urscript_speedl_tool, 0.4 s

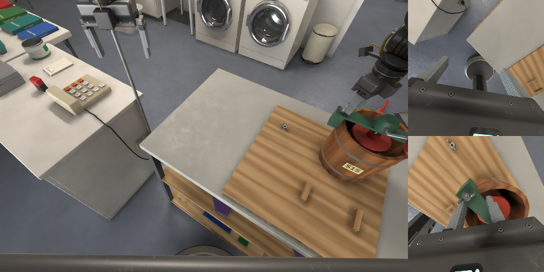R 457 441 423, 0 100 0, 90 0 45, 43. L -205 291 474, 0 100 0, 100 0 -1, 110. Camera 687, 0 81 58, 100 0 0

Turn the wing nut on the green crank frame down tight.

speedl(in_tool([0.092, 0.029, -0.001, -0.01, 0.00, -0.25]), a=5) # right
rq_move(153) # right
speedl(in_tool([-0.001, -0.002, 0.000, 0.00, 0.00, 0.00]), a=5) # left
rq_move(0) # left
